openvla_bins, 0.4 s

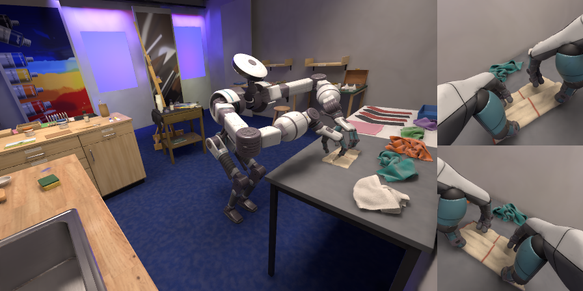R 667 33 1157, 28 85 44, 70 13 -70, 49, tips 21 23 153, 30 93 155, 6 93 154. L 762 -5 1224, -2 97 25, -52 -22 82, 49, tips 21 -23 153, 30 -93 155, 6 -93 154. Base. Camera 1407, -8 -91 -41

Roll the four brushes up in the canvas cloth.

133 124 129 119 143 109 106 128 128 128 128 128 128 128 128 128 127 127 124 100 128 122 106 128 128 128 128 128 128 128 128 128 128 128 128
